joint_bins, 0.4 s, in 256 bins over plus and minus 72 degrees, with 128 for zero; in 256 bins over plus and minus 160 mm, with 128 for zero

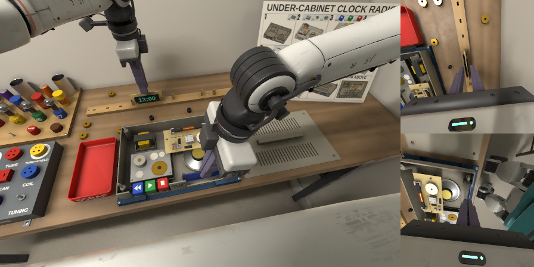R joints 104 36 -104 133 -87 64 3, 298 -53 77, -1 24 -97, -100 -3 0, 2. L joints 99 2 -115 37 -65 83 -57, 622 95 82, 0 0 -100, 100 2 0, 20. Torso joints 326. Base. Head -10 55. Camera 141 -12 464, 56 -10 -82, -17 -99 0

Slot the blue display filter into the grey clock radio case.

124 127 125 128 121 126 129 0 126 129 127 130 127 125 129 39 128 128 128 128 128 128
